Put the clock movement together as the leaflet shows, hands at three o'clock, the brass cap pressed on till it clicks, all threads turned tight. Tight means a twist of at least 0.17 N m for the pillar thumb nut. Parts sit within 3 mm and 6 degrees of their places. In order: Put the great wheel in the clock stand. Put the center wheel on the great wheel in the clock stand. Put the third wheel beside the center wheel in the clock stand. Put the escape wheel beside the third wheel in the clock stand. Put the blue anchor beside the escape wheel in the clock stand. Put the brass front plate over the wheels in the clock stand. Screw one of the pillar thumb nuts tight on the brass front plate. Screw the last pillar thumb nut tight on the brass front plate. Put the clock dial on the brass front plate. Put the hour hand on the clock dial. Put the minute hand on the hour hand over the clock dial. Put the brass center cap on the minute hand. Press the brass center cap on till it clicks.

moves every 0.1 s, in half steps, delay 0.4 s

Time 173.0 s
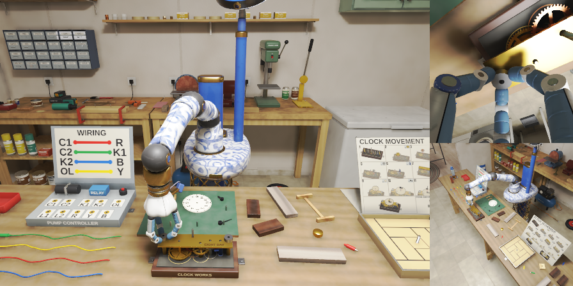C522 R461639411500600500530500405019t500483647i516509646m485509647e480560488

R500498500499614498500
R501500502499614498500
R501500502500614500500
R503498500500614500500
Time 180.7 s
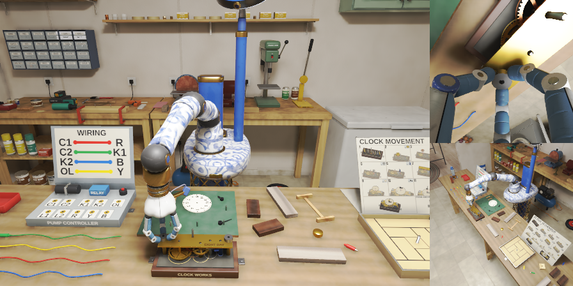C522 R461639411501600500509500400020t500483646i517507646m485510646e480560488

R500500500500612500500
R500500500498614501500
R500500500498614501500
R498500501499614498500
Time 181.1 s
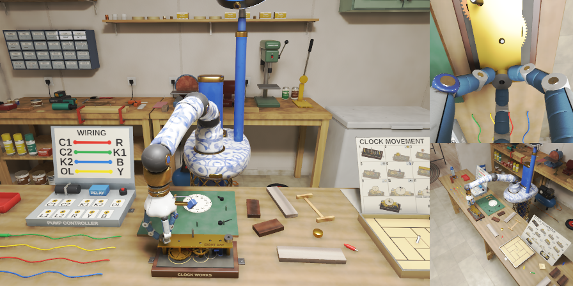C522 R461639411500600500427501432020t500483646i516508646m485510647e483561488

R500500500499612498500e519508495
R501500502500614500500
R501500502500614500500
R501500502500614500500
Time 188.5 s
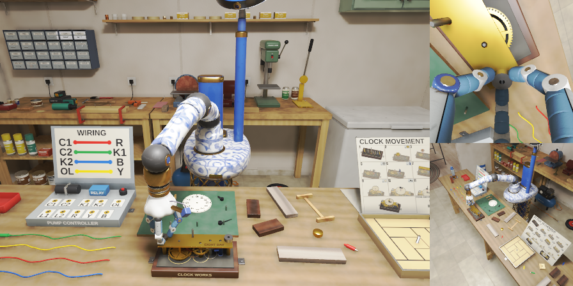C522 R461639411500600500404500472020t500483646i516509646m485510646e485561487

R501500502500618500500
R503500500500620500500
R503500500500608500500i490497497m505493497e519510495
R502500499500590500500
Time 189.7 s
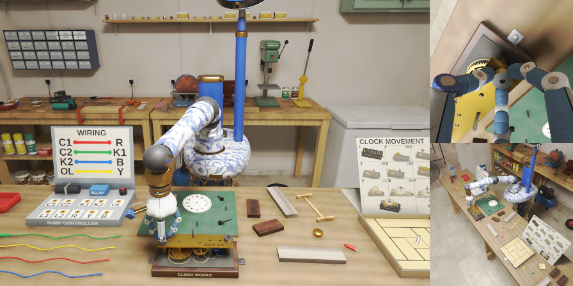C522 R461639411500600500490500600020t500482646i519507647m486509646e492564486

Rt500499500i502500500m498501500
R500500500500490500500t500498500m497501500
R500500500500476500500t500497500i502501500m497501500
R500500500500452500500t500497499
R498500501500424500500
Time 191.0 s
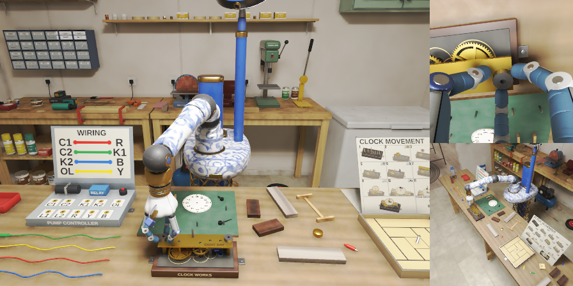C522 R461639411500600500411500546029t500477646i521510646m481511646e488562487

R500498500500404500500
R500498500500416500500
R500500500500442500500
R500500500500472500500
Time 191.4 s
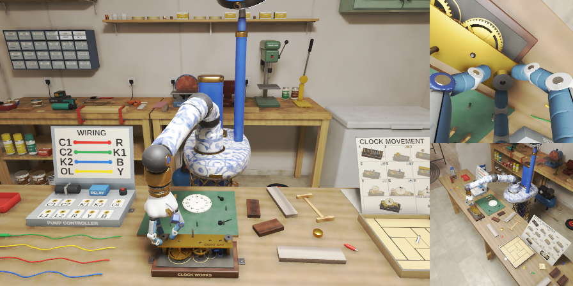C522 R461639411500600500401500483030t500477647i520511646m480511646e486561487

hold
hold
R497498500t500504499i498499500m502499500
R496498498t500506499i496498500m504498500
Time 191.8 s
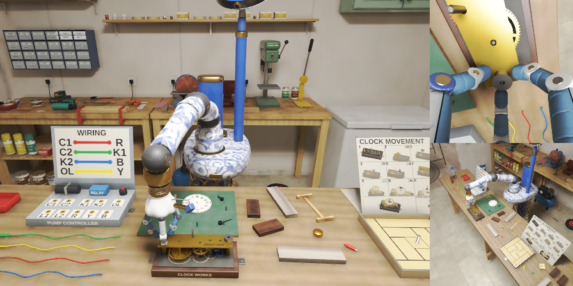C522 R461639411501600500428500431030t500477647i520511646m480511646e483560488

Rt500506500i496498500
R498500501t500499500i496498500m504498500
Rt500499500i496498500m504498500
Rt500508497i492496496m507496497
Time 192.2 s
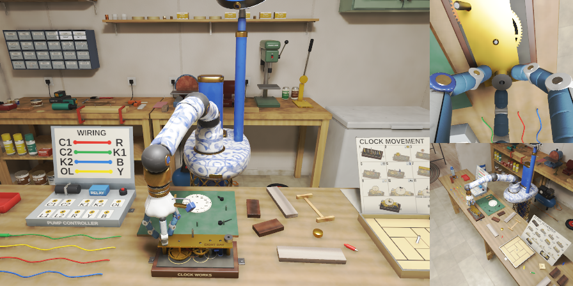C522 R461639411501600500430501429027t500479647i519511646m481511646e483560488

Rt500521490i476487485m522487485
Rt500532481i464480470m534480471
Rt500533478i462478465m537479466
R500498500498512501500t500528483i467479473m531483475
R500498497498524501500t500524486i470480477m528485480
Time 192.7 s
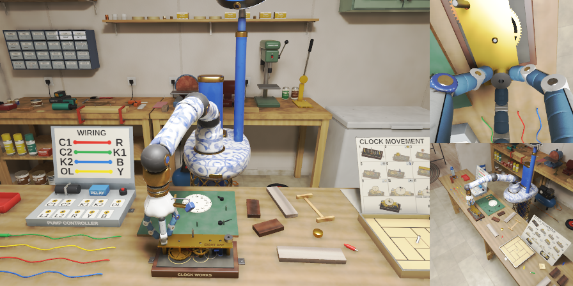C522 R460639411501600500430500429022t500480647i517509647m485509647e483561488

R500498497500530500500t500527483i467479472m530483476
R500498500500532500500t500531480i463478468m533481471
R500498500500532500500t500532479i462479466m535479469
R500498500500532500500i461480466m534478469
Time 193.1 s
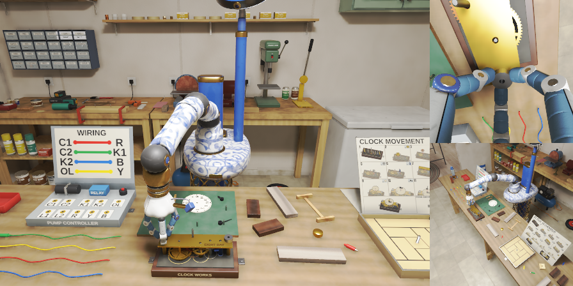C522 R460639412500600500428500431017t500483646i515510646m487507645e483560488

R500498497500532500500i460481466m532477469
R500498497500528500500i459483466m531476470
R500496497498518501500
R500496497498508501500
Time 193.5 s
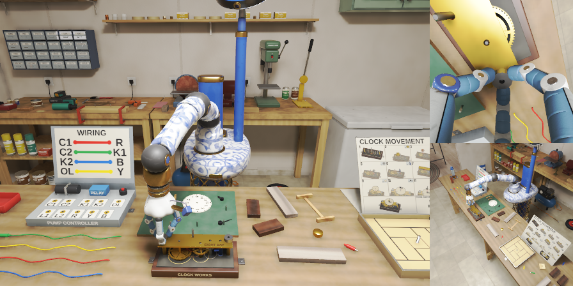C522 R460639412500600500413500451017t500483646i517506646m489510645e484561488

Ri458486465m529474470
hold
R500498497500502500500t501532478i457486465m528473470
R500498497500510500500
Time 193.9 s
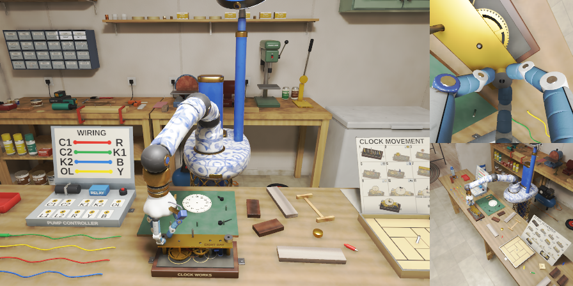C522 R460639412500600500406500465017t500483646i518504646m491512645e485561488

R500496497500520500500t501531479i457487466m528472470
R500496497498524501500
R500498497498522501500
R500498497500516500500
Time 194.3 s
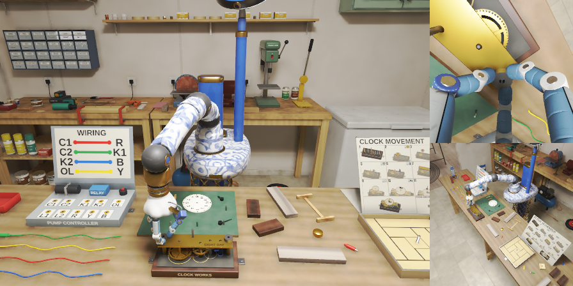C522 R461640412500600500406500466017t500484646i518505646m490511645e485561488

Rt501531478i457488465m528472470
Rt501531478i456488465m528471470
Rt501531478
Rt501531479
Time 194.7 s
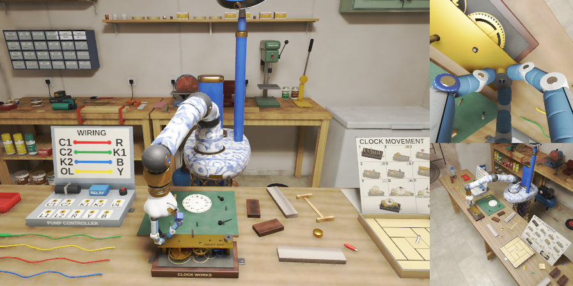C522 R461640412500600500402500480017t500484646i517505646m490511645e485561487

R499496498498508501500t501531479i457487465
R499496498498514501500t501531479i457488465m529471469
R499498498499518498500t501531479
R499498498499518498500t501531479i456488465m528470469
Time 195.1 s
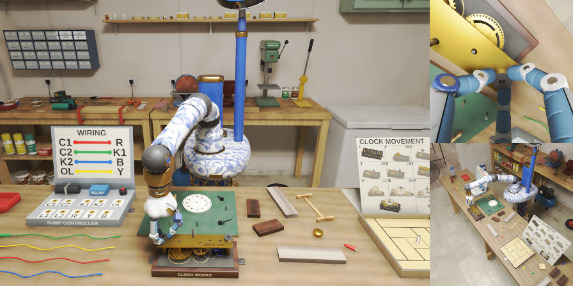C522 R461640412500600500401500483017t500484645i517507646m489511645e485561487

R499496498500512500500t502531479
Rt502531479
Rt502531479i456488465
Rt502531479
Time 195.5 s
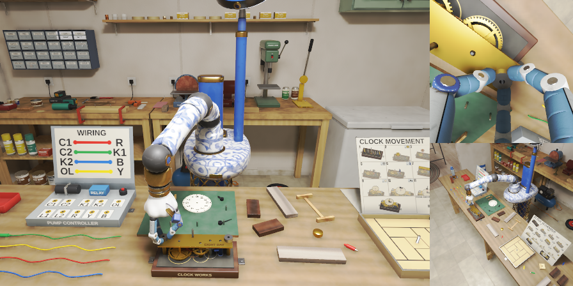C522 R461640412500600500400500490017t500484645i516507646m489511645e486561487

Rt501524485i463487473m526477476
Rt500509496i487496494m509491495
Rt500499500i500500501m500500501
Rt500499500i501501500m499500500
Rt500499499i501502499m499500499
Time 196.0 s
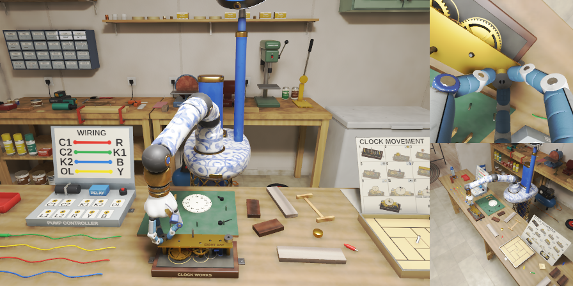C522 R461639412500600500400500495017t500483645i516507646m488510645e486561487

Rt500499499i501502499m498500499
Rt500499499i501502499
Ri501501500
hold
hold
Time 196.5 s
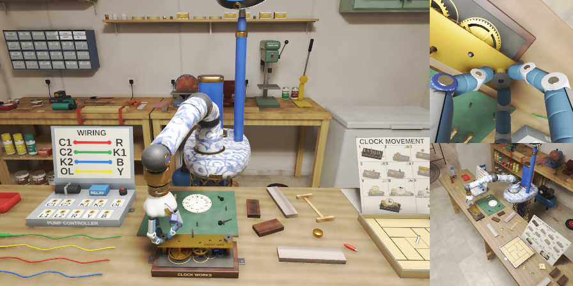C522 R460639411500600500400500495022t500480646i518507646m486512646e486561487

R500488500t500497500i503502500m496502500
R500474500t500490501i508506501m489504501
R501456502t500485501i512509501m484507501
R503444508500502500500t500482501i515510501m482508501
R508446529500506500500t500481500i516510500m482509500e523450523
R513458553500510500500t500481500i517510500m483509500
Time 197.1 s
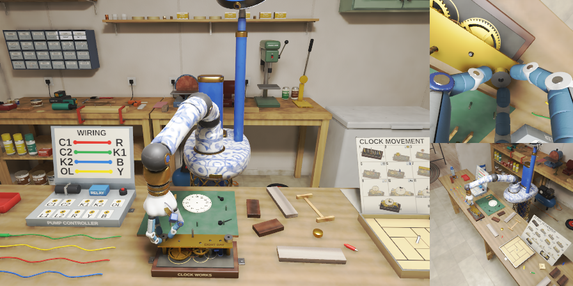C522 R461637411500600500400500495032t500476646i522511646m482513646e486560488

R522470574500514500500t500481500i517510500m483509500
R524478587500518500500t500482500i517510500m483509500
R526486596502522499500t500482500i516510500m483509500
R526492596503524500500t500487500i512508499m487508499
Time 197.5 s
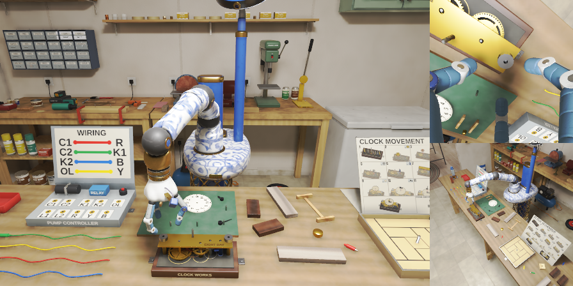C522 R462627417500600499400500499076t500453646i540522647m461523647e490550493

R525496594503526500500
R527498593503528500500
R526500596502528499500m499501500
R525506594502528499500i501500500
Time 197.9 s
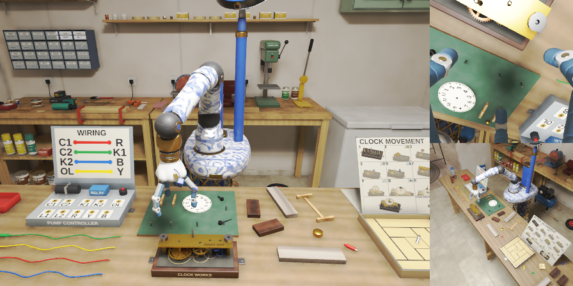C522 R467623434500600499401501512117t500433647i557533647m443533647e496536503

R525512592503528500500
R527520590503526500500
R524532587503526500500
R522546581502524499500
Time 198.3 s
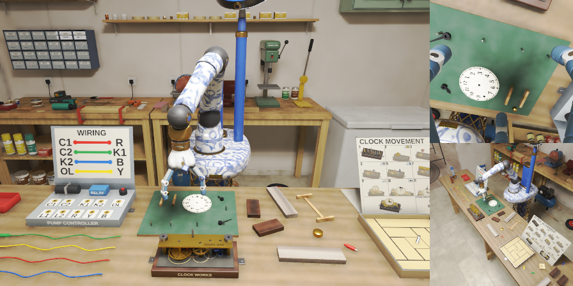C522 R473624456500600499406501534128t500428647i562536646m438536646e501521522

R519560567500520500500
R515568549501516502500
R509562531503512500500
R504550515502510499500
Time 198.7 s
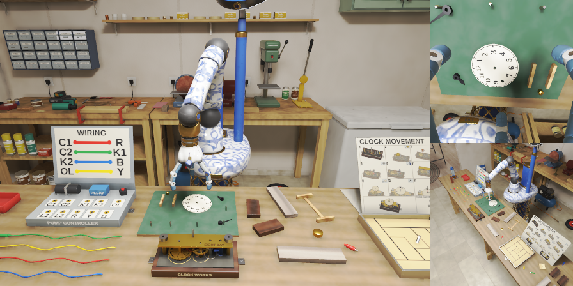C522 R479630474500600499414501551128t500428647i562536646m438536646e502516533

R501536507
R500526503500502500500
R500514500
hold
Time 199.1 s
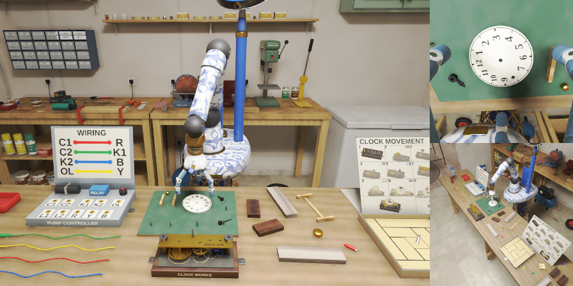C522 R481642482500600500419500558128t500428647i562536646m438536646e503517531

hold
hold
R500510500500504500500
R500522497499508498500
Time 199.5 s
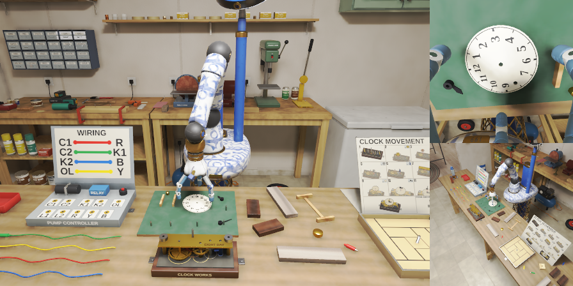C522 R481647482500600500420500560128t500428647i562536646m438536646e504519526

R500530497499512498500
R502534499499512498500
R500534500499508498500
R500534500
R500524500
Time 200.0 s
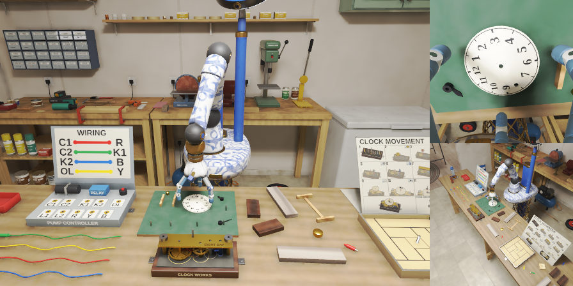C522 R481649482500600500422500562128t500428647i562536646m438536646e504520524

R500514500
hold
hold
R500504500
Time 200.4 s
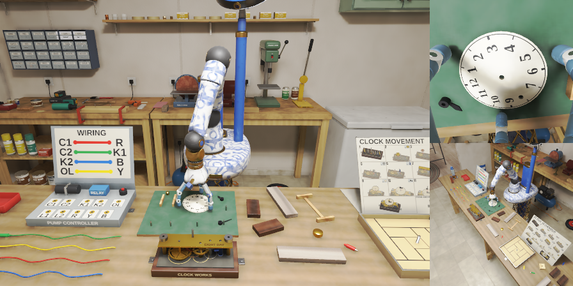C522 R481657482501600499425501567128t500428647i562536646m438536646e503524517

hold
Rt500503500i497499500m503498500
Rt500509500i492496500m508495500
Rt500512500i488494500m511493500
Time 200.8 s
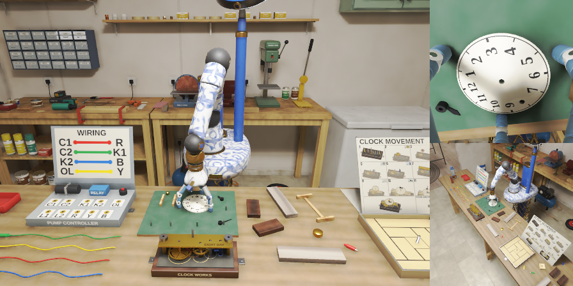C522 R481658482501600500425501567128t500428647i563536646m438536646e503525517

Ri489494501m507496501
Ri493496501m507496501
Rt500495500
Rt500497501i492495502m510494502
Rt500499501i490494502m511494502
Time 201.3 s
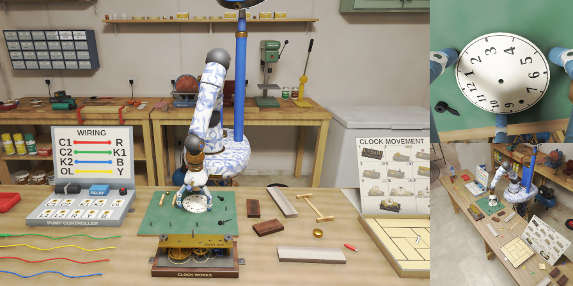C522 R481658482501600500425501567113t500438647i556533646m442533645e503525517

Rt500503500i490494501m512494501
Rm511494501
Rt500502500
Rm509495501
hold
R502504499
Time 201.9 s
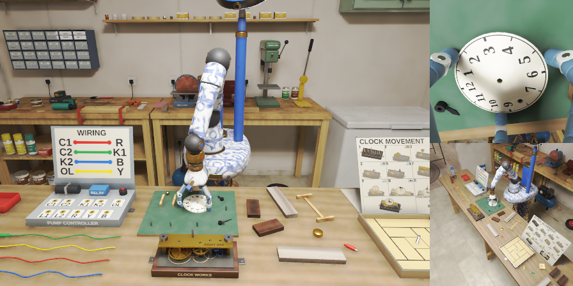C522 R481657482500600500425500567111t500437647i554531646m444532646e503525517

R502500499501500502500
R503494498504500505500
R505490496510500513500t500503500m508496501
R503486498516500518500t500502500m508496501
R493488498512498516500
R480494500507494509500
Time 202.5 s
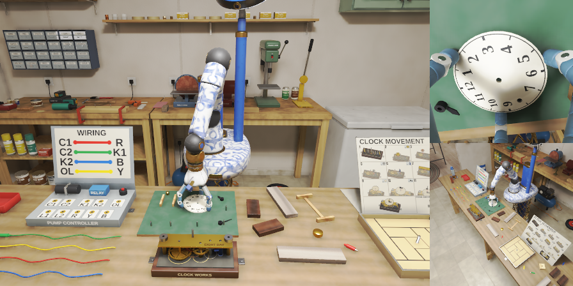C522 R481657482500600500425500567109t500436647i554530646m446531646e504525517

R468498502502490503500
R467500500501488502500
R469500499501486502500
R470500498501484502500
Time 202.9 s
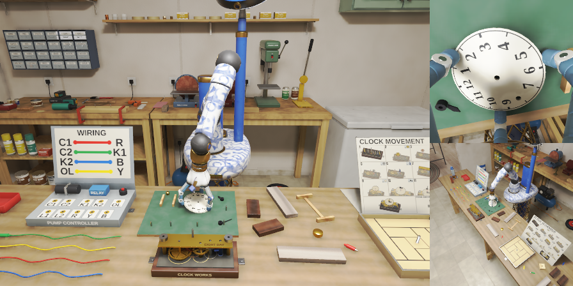C522 R481655481491599508426487566105t500437647i552529647m448528647e513527517

R470502498500482500500
R472502499500482500500
R470504500498482497500
R471506502494484492500
